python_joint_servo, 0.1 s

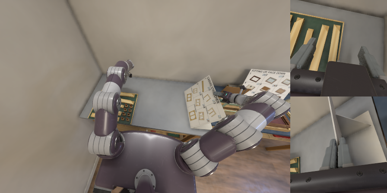R joints 48 50 20 66 -111 -53 -86, 546 -485 268, 70 34 -63, 0 -88 -48, 7. L joints 4 56 23 45 128 -66 -67, 594 383 265, -2 72 -70, 100 2 -1, 94. Torso joints 895. Base. Camera 15 9 899, 55 9 -83, 15 -99 0
right.servo_j([0.846, 0.874, 0.343, 1.159, -1.939, -0.930, -1.496])
right.gripper.move(0.007)
left.servo_j([0.067, 0.971, 0.402, 0.790, 2.240, -1.144, -1.161])
left.gripper.move(0.094)
torso.move(0.895)
base.move(0.000, 0.000, 0.000)

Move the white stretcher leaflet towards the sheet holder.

right.servo_j([0.860, 0.922, 0.318, 1.116, -1.963, -0.960, -1.457])
right.gripper.move(0.000)
